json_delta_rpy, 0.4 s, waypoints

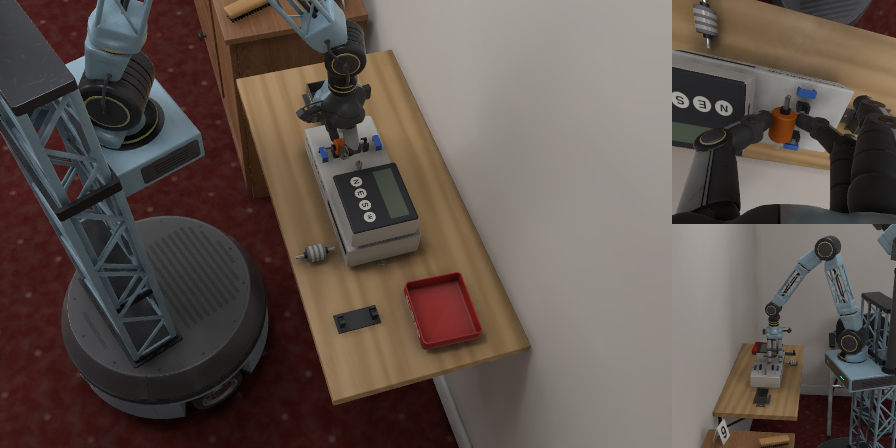R 426 -280 965, -1 -1 -100, 20 98 -1, 29, tips 0 -27 175, 30 98 175, 0 24 177, -30 98 175. Camera -233 -1074 2230, 35 42 -84, 80 -60 3

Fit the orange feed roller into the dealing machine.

{"arm": {"position": {"x": 38.0, "y": 23.2, "z": -31.7}, "rotation": {"roll": 0.4, "pitch": -0.6, "yaw": 0.0}, "grip": 0.09, "thumb": {"thumb_x": 0.0, "thumb_y": 21.7, "thumb_z": -8.0}, "index": {"index_x": 0.0, "index_y": -0.4, "index_z": 0.2}, "middle": {"middle_x": 0.0, "middle_y": -32.8, "middle_z": -14.0}, "ring": {"ring_x": 0.0, "ring_y": -0.4, "ring_z": 0.2}}}
